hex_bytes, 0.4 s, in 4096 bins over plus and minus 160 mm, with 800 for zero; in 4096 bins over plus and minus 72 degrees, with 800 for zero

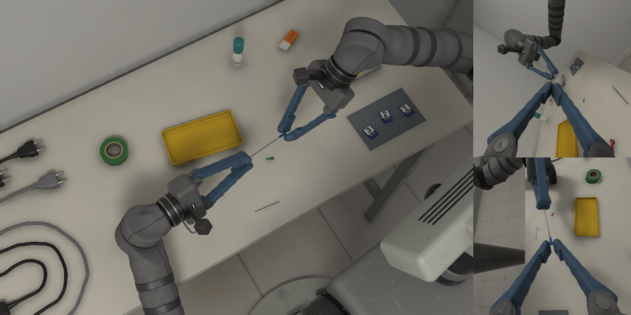R 157 1238 578, -47 81 -35, -55 4 84, 6. L 64 1238 510, 80 1 60, 23 92 -32, 0. Camera 1388, 4 92 39, 100 -4 0

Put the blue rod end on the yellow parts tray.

800800800800800800FFF7FF8008008058067CAE73
